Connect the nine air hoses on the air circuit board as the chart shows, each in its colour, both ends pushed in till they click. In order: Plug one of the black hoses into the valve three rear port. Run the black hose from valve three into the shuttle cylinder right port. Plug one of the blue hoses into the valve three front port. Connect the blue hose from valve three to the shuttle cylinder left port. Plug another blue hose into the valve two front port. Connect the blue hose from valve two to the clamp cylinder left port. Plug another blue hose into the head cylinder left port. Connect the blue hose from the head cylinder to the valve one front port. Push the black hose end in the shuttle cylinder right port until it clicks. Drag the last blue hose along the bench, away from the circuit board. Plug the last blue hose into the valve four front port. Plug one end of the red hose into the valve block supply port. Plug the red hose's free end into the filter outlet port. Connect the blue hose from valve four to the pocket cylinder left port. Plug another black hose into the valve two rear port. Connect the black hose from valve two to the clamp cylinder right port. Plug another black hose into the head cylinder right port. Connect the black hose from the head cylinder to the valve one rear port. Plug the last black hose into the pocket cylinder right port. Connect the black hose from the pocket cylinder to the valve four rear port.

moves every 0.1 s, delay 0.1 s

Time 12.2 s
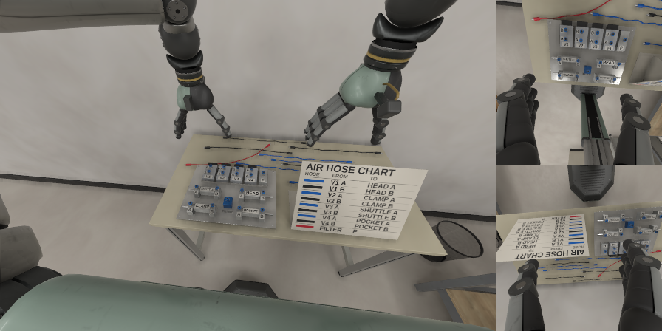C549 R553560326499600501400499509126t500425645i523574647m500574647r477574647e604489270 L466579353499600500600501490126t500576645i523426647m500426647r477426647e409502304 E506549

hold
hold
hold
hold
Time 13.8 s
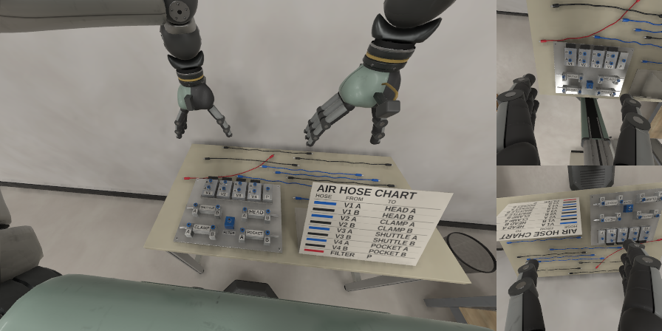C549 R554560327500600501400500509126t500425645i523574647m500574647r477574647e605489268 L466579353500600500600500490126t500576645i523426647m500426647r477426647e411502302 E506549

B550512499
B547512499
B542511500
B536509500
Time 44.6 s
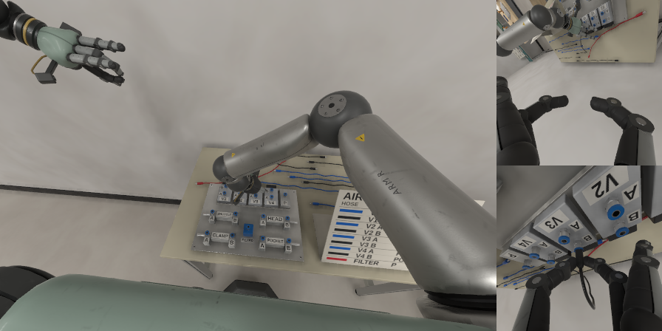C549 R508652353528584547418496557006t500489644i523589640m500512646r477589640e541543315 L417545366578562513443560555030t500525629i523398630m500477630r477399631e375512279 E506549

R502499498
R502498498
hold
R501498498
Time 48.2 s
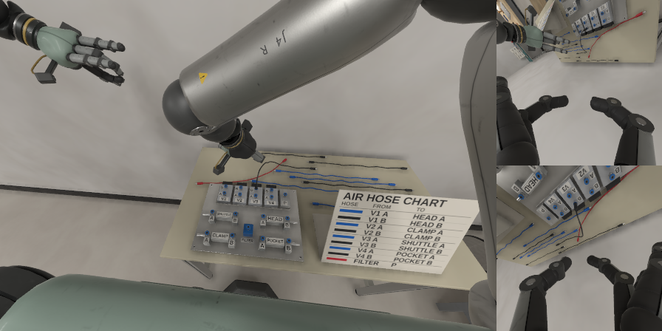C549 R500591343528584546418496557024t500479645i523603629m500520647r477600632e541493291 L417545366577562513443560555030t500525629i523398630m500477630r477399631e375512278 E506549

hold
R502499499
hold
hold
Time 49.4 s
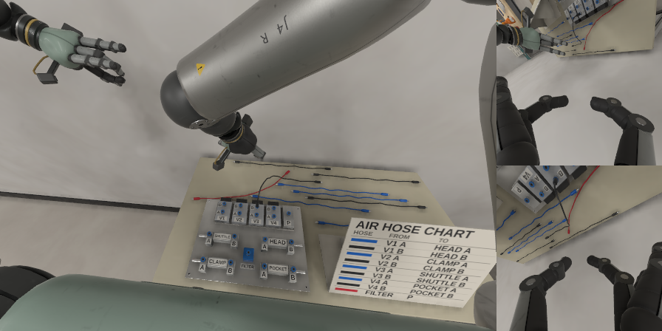C549 R501590343528585545418497557024t500479645i523603629m500520647r477600632e540490284 L417546366577562513442561555030t500525629i523398630m500477630r477399631e375512275 E506549

B520502501
hold
hold
hold
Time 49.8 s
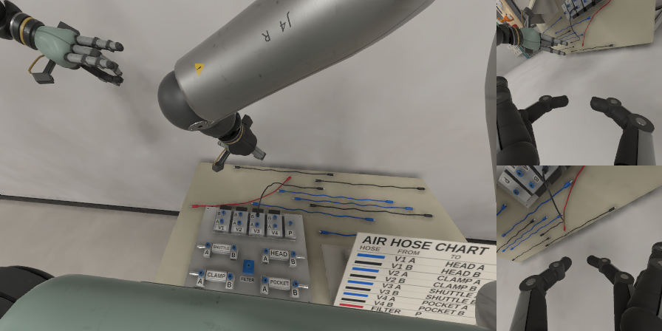C549 R500589342528584546418496557024t500479645i523603629m500520647r477600632e541489287 L417545365578562513443560555030t500525629i523398630m500477630r477399631e375512276 E506549

hold
hold
hold
hold
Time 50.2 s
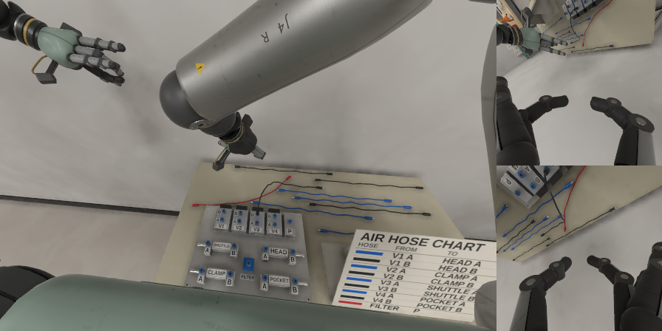C549 R500589343528584546418496557024t500479645i523603629m500520647r477600632e540490288 L417545367577562513442560555030t500525629i523398630m500477630r477399631e375512279 E506549

hold
hold
hold
Rt500499500m500501500
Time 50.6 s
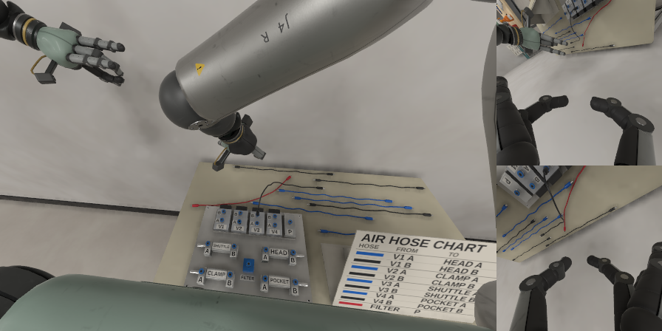C549 R500589343528584546418496557024t500479645i523603629m500520647r477600632e540490288 L417545366578562513443560555030t500525629i523398630m500477630r477399631e375512278 E506549

Rt500490503m500509502
Rt500472505m500527504
Rt500458503m500541502
Rt500454498m500543498
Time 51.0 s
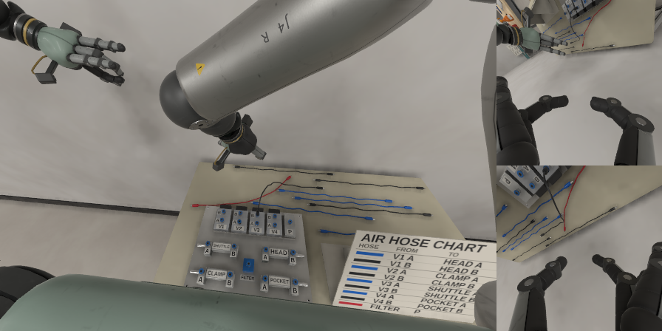C549 R500589343528584546418496557052t500465649i523603629m500535650r477600632e540490288 L417545366577562513443560555030t500525629i523398630m500477630r477399631e375512278 E506549

Rt500466495m500532495
hold
Rt500490497
hold
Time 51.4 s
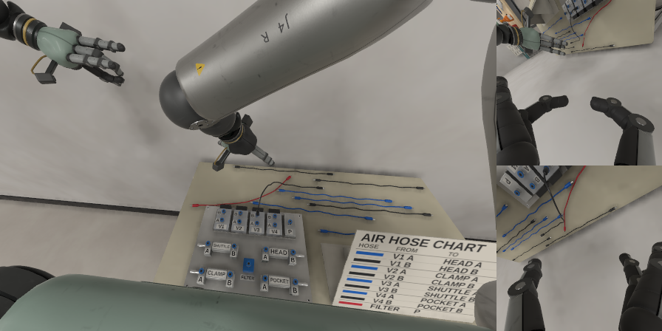C549 R500589343528584546418496557126t500428646i523603629m500572647r477600632e540490288 L417545366578562513443560555030t500525629i523398630m500477630r477399631e375512278 E506549

Rm500501500 Lm500499501
Rt500499500 Lt500507507m500493507
Lt500522516m500476516
Lt500538517m500464516
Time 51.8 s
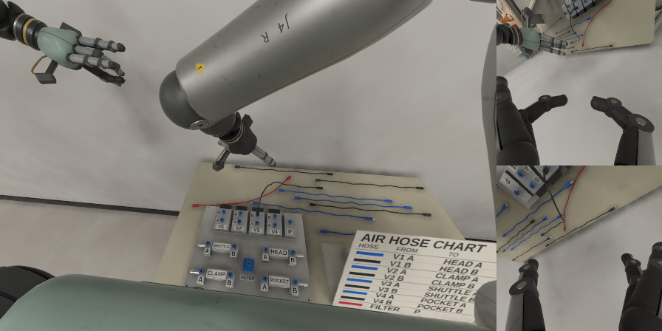C549 R500589343528584546418496557126t500424645i523603629m500574646r477600632e540490288 L417545366577562513443560555036t500528632i523398630m500473634r477399631e375512278 E506549

Lt500541511m500461510
Lt500530503
Lt500518499m500483499
Lt500509498
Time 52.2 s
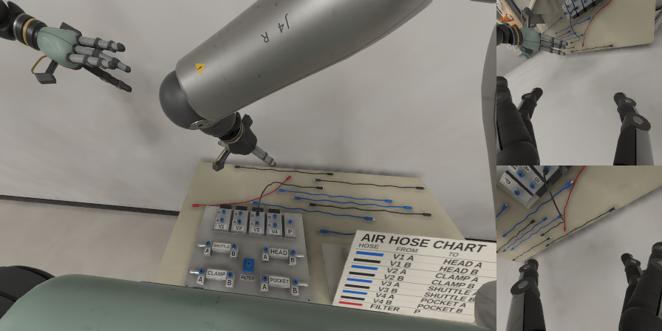C549 R500589343528584546418496557126t500424645i523603629m500574647r477600632e540490288 L417545366578562513443560555119t500569647i523398630m500432648r477399631e375512278 E506549

hold
R502500499500499500500t500503500m500498500r500503497 L502499498t500500499m500502500r500499499
R508503500498497500500t500506500m500494500 L506500498497499500500t500496499m500506500
R516508502495494500500t500509500m500491500 L512501497493497501500t500492499m500509499
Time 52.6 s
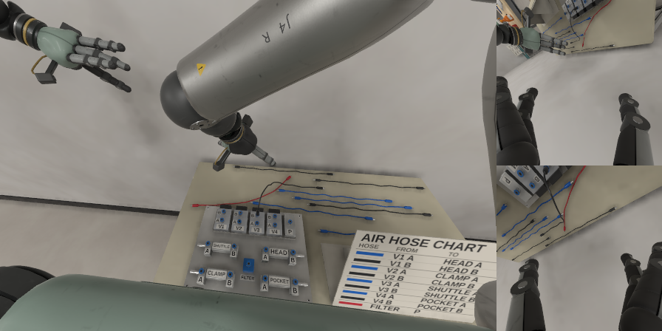C549 R501590343528585546417497556126t500425646i523603629m500573647r477599632e541490288 L417545366578562513442561555126t500573646i523398630m500428647r477399631e375512278 E506549

R528516505491488500500t500510499m500490500 L521503497488494501500t500490499m500510499r500498498
R538523508487482500500t500510499m500490500 L529504497484491501500t500490499m500510499
R547528510485478500500t500508499m500489500e551510513 L536505496481488501500t500491500m500511500
R550531510485476501500t500507500m500489500e552512510 L539506495479487501500t500493500m500511500
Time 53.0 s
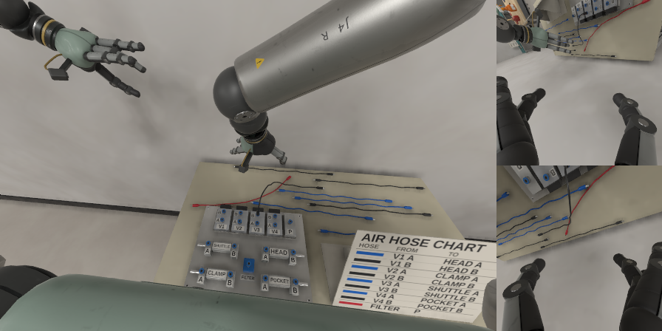C549 R513598346520591537407505537106t500437645i523603629m500561647r477599632e555491293 L426547366576565509437569536104t500563645i523398630m500440646r477400631e376514281 E506549

R551532509486475501500t500506500m500489500e557520511 L540507493478485501500t500494500m500511500
R550531510487475502500t500507500m500489500e563535515 L540507493479483500500t500494500m500512500
R550531511489476502500t500507500m500489496e565546513 L540507494480482499500t500493500m500512500
R552533511490475502500t500508500m500489492e559549508 L540507494480481498500t500492500m500512500
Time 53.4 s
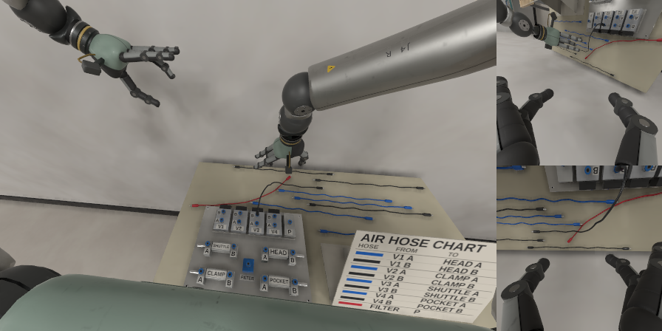C549 R535612352507597523400507500086t500444645i523603629m500548647r477599632e579500298 L443551364573568505432574496085t500556645i523398630m500454646r477400632e375519284 E506549

R552532511491476501500t500508500m500489488e547544503 L539507494482482497500t500491500m500512500
R550531511492476501500t500509498m500490487e540545501 L537507494483482497500t500491500m500512500
R550531510493476502500t500509495m500490491e531540499 L536507494483481496500t500491499m500512500
R551532510493476502500t500509492m500490495e522536499 L535506494484481494500t500491500m500511500
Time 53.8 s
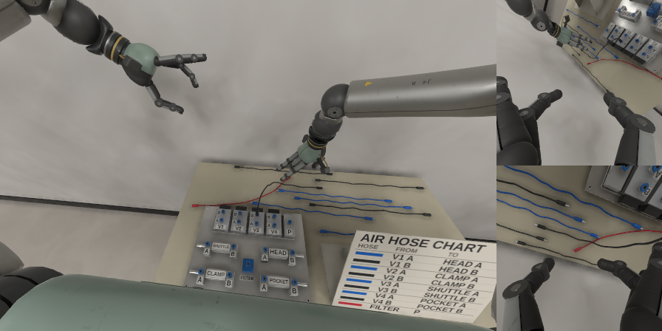C549 R556626357499599511407503464063t500452645i523603629m500533634r477599632e602520299 L460555362574567507441570459062t500547645i523398630m500467647r477400632e374525287 E506549

R550532511494476501500t500509489m500490498e514536502 L531505495486483494500t500491500m500505500
R548532511494477501500t500510487m500494499e505534506 L526505496488485494500t500490500m500505500
R545532510495479501500t500510490m500495500e497531509 L520504497492489495500t500489500
R538533509496482500500t500509494m500497500e493530510 L512502497495493497500t500488500
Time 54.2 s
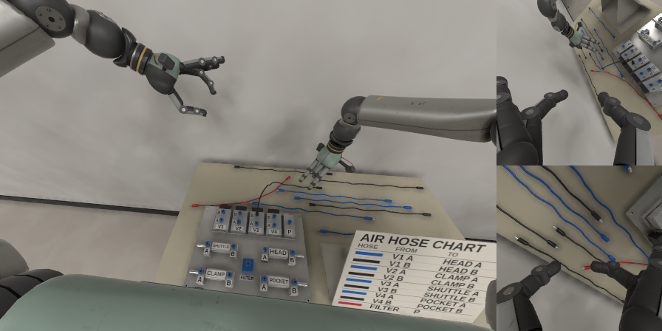C549 R578641362495600499424496435040t500465632i523603629m500523630r477599632e609535300 L473557360577562512460563433044t500537645i523398630m500475646r477400632e373530288 E506549

R527533506497487500500t500507498e489530511 Lt500495500
R515529502498492500500t500506500e491525510 Lt500493498i500502502m500512496r500499499
R506522500t500506501e492518507 Lt500498500i500499499m500500501r500497498
R501514499t500503500i500499501m500498499r500503497e494510505 L500499498500500500500t500495500m500498501
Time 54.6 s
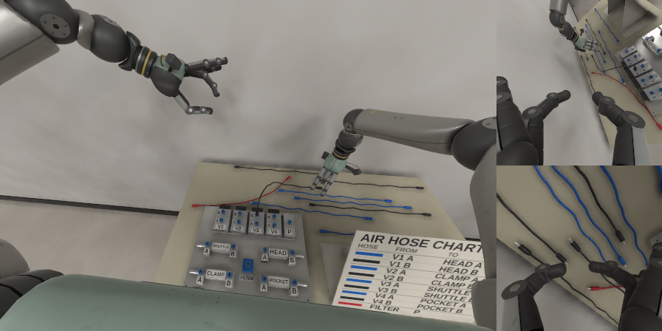C549 R588655364495600494437492423030t500473628i523603629m500521630r477599632e606547303 L475558360578561514464561430029t500529645i523398630m500482645r477400632e373532288 E506549

Rt500505499i500495504m500493497r500501499 Lt500494499i500501500m500504499r500498498
R499500499t500502500i500499500m500500501r500504497 Lt500487497i500503502m500517494r500503503
R500499499t500501500m500498500 Lt500498500i500497497m500498500r500499499
Rt500501501i500503498m500504502r500504496 Li500498498m500492502
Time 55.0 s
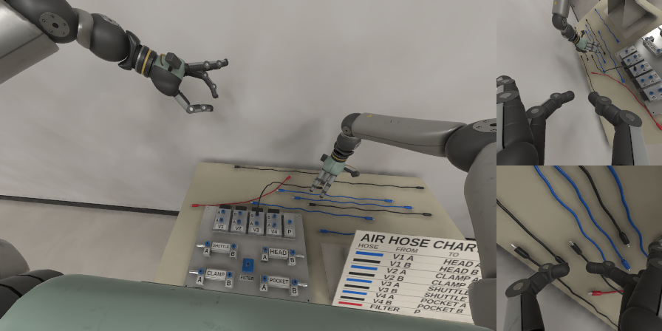C549 R588657364496600494437493423023t500477628i523600631m500518630r477599632e606549304 L475557360578561513464561429015t500521643i523403634m500489643r477399631e373531289 E506549

Ri500501499r500502498 Li500494495
Ri500501500 Lt500503501
Rm500501500 L500500499i500497497
Ri500502498 Li500497497
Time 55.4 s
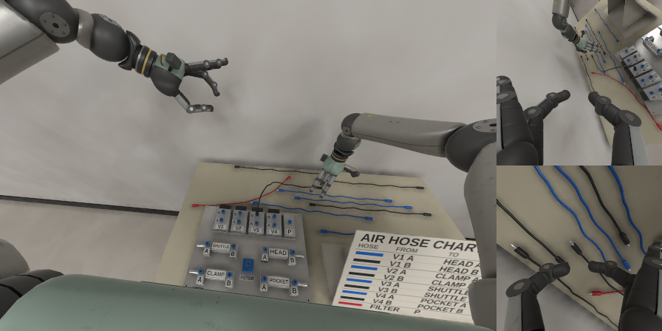C549 R588657364496600494437493423025t500478629i523601631m500520631r477602629e606549303 L475557360578562513464561429028t500524645i523399631m500478646r477398629e373531289 E506549

Ri500501499 L500500499
hold
Ri500501499
hold
R500501499501499501500t500501499m500498499
R501504499503498502500t500503499i500499500m500495498r500497503
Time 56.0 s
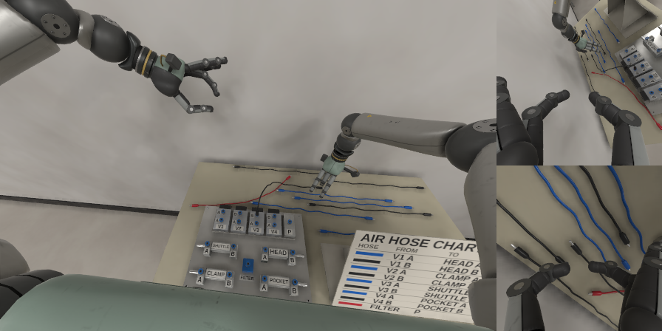C549 R588657364496600494437493423025t500478629i523601631m500520631r477602629e606549303 L475558360578562513464561429029t500524645i523397629m500477646r477397629e373532289 E506549

R501510499506495504500t500501499i500501499m500499499r500501500
R502515499508493507500t500503499i500501499m500496499r500498502
R502519499509492508500t500500501i500504496m500502501r500501499
R502519499510492508500
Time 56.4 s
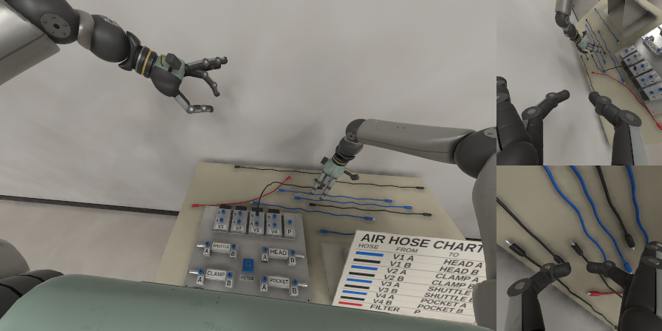C549 R588661365490599501443495418021t500479628i523599633m500518629r477602630e611551300 L475558360578561513464561429029t500524645i523397629m500477646r477397629e373532289 E506549

R500518499508494507500
R501516499506496505500i500502498m500501501r500502498
R500514500503497503500
R500513499
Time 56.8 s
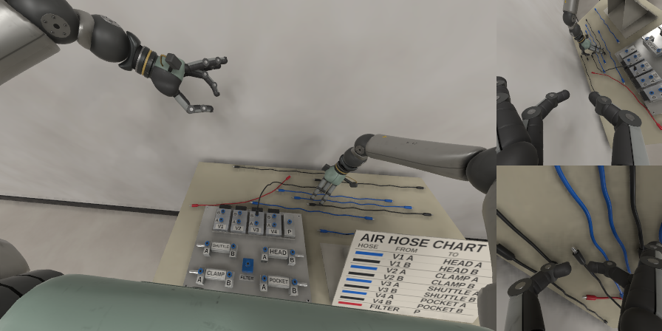C549 R589670365480597511451499413022t500480629i523598633m500519630r477601631e616557295 L474558360578562513464561429029t500524645i523397629m500477646r477397629e373532289 E506549

R499510499i500502498
R500507498i500503497
R500507497t500503500i500504497m500498500r500502498
Rt500505500m500495500
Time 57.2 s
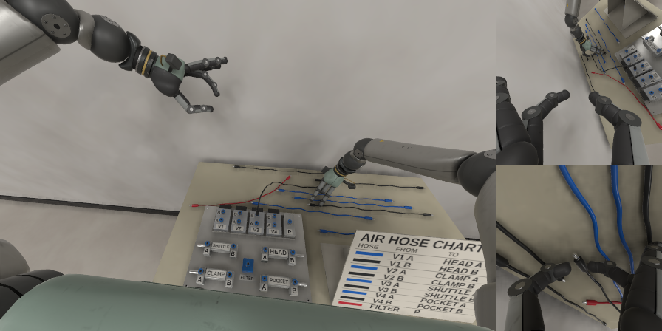C549 R589673366478597510452498412022t500479629i523600632m500519631r477601631e615559296 L475558360578562513464561429029t500524645i523397629m500477646r477397629e373532289 E506549

R500505497i500502498m500495500
Rt500504500m500495500
Rt500503500m500495500
Rt500503500i500499501m500495500
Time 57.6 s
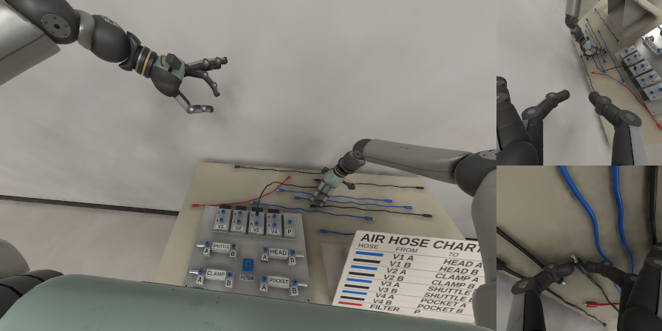C549 R589674366478597509452497412013t500484629i523604628m500515631r477600631e615560296 L475558360578562513464561429029t500524645i523397629m500477646r477397629e373532289 E506549

Rt500500499m500498499
Rt500507495i500497502m500488493r500500499
Rt500513491i500494505m500480486r500497502
Rt500516490i500491508m500476483r500494504
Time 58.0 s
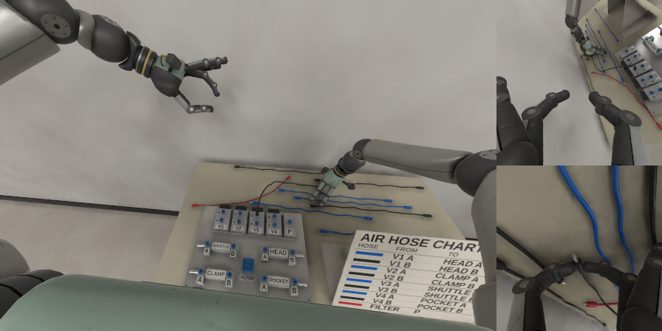C549 R589674366478597509452498412009t500485629i523603628m500511630r477600632e615560297 L475558360578562513464561429029t500524645i523397629m500477646r477397629e373532289 E506549

Ri500490509r500495504
Rr500496503
Rt500516489i500491507m500476483r500498501
Ri500492507
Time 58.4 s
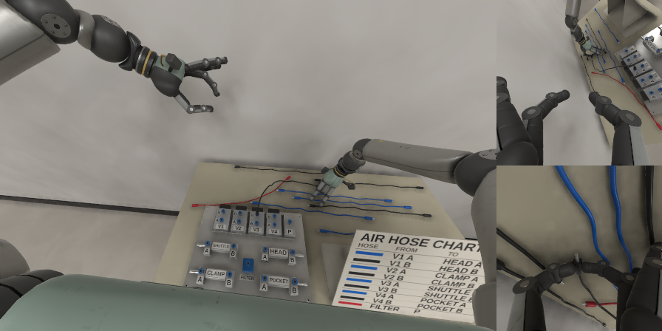C549 R589674366478597509452497412006t500486629i523602630m500510630r477591639e615560297 L475558360578561513464561430029t500524645i523397629m500477646r477397629e373532289 E506549

Ri500492506r500499500
Ri500494505
hold
hold
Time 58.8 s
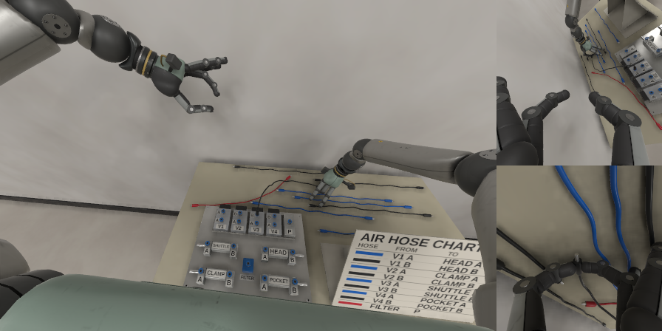C549 R589674366478597509452497412006t500486629i523602629m500510630r477587641e615560297 L475558361578561513464561429029t500524645i523397629m500477646r477397629e373532289 E506549

R501503499
R501501499
R501496497
R500489494
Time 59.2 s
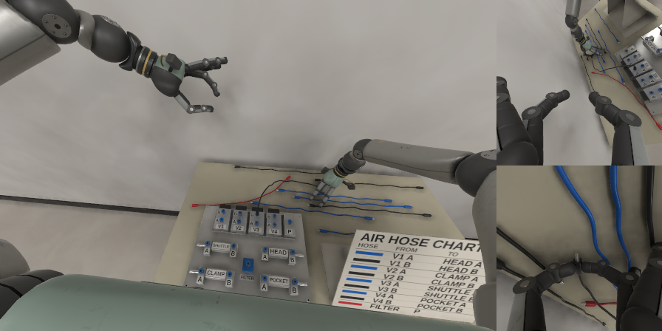C549 R589674366478597509452498412006t500486629i523602629m500510630r477587641e615560297 L475558361578561513464561429029t500524645i523397629m500477646r477397629e373532289 E506549

R500480488t500517489i500494505m500475482
R498471483i500494505
R494466481502501499500i500494505
R489462482502501497500t500517488i500493505m500475481e513475487
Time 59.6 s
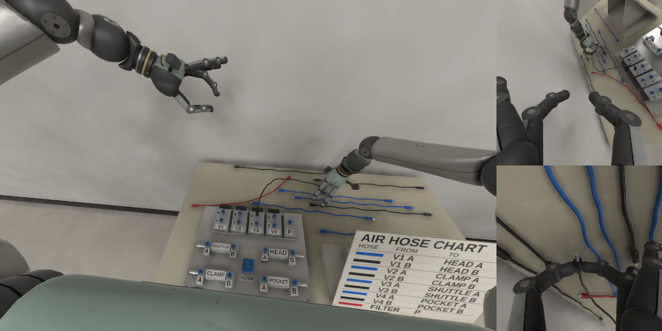C549 R588668362479597511452499412006t500486630i523596634m500510631r477584643e621554291 L475558360578562513464561429029t500524645i523397629m500477646r477397629e373532288 E506549

R482460490502501494500
R474459500504502492500
R468458505506502490500i500497502
R464456508507502489500
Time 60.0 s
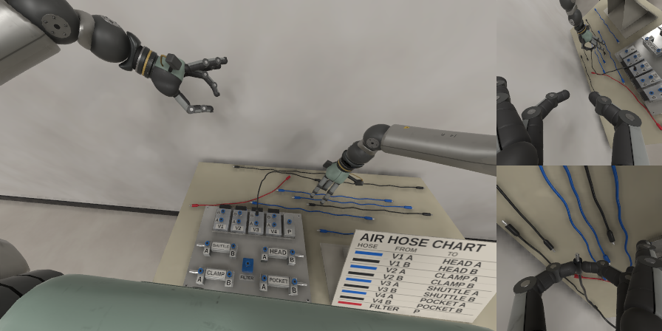C549 R581649358486598516450508414006t500487630i523589640m500510631r477584643e624544288 L474558360578562513464561430029t500524645i523397629m500477646r477397629e373532289 E506549

R464457508509503488500
R463456509512502488500
R464457508514501489500e467472520
R464457508515501490500
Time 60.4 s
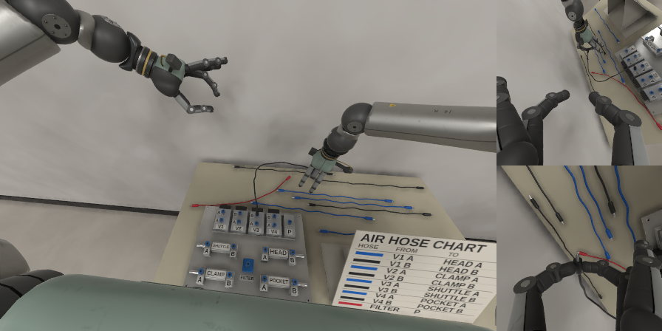C549 R568633361502596528449525417006t500487630i523587641m500510631r477584643e615534294 L475558360578562513464561429029t500524645i523397629m500477646r477397629e373532289 E506549

R466458508516501491500
R466458508518500491500
R465458508519498492500e456467511
R465458508520497493500e450459505
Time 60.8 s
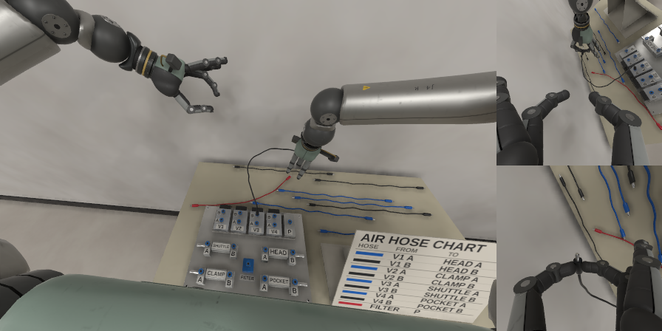C549 R551612366516583553455554429006t500487630i523587641m500510631r477584643e600522301 L475558360578561513464561429029t500524645i523397629m500477646r477397629e373532289 E506549

R467458508521496495500e451460499
R466458508522494496500e455470498
R467459507522493497500e456473495
R468459508523492497500e458476493
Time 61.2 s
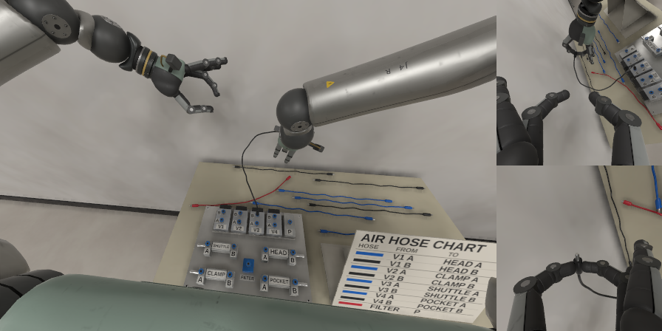C549 R535594370518562577464576447006t500487630i523587641m500510631r477584643e580506301 L475558360578561513464561429029t500524645i523397629m500477646r477397629e373532289 E506549

R470460508522490498500e469484494
R472464507520490499500e480492497
R480473505515492500500e488496498
R488483503510494500500e494499499
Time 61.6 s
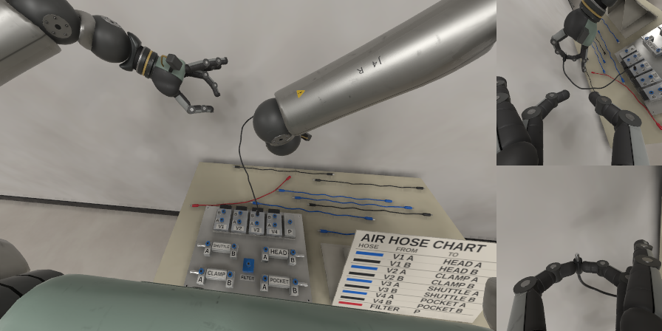C549 R521576374508534594472591469006t500487630i523587641m500510631r477584643e566498298 L475558360578561513464561429029t500524645i523397629m500477646r477397629e374532289 E506549

R494490501
R499496499502499500500
hold
R501500498
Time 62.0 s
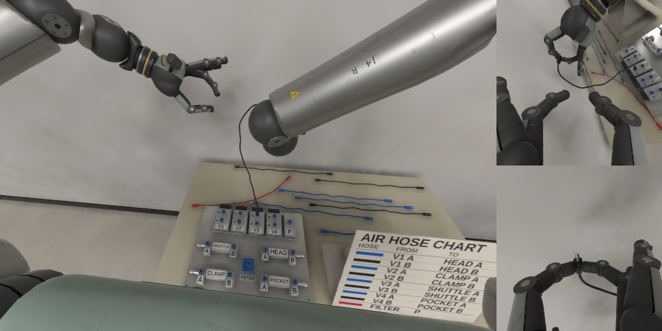C549 R517571375502525597473593476006t500487630i523587641m500510631r477584643e564497298 L475558360578561513464561429029t500524645i523397629m500477646r477397629e373532289 E506549

hold
R501500498500500501500
B498500500
B490500500
